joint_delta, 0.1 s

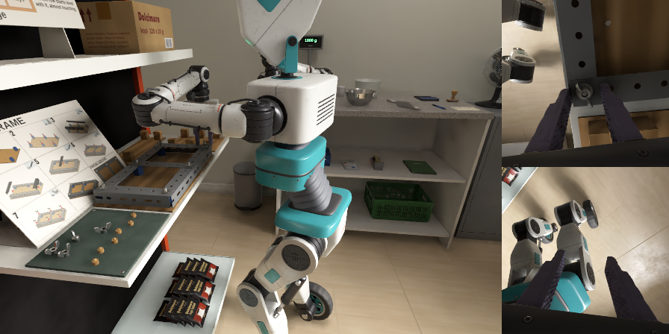R joints 99 81 -73 131 -53 110 -91, 231 -294 107, -26 14 -96, -49 -87 0, 56. L joints 93 20 -78 102 96 -102 -162, 401 41 64, 0 0 -100, 91 42 0, 42. Torso joints 317. Base. Camera -322 892 435, 47 -79 -40, -86 -51 -1

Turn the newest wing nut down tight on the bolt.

R501499500500501501501500 L508502492500506506742508 B500500500
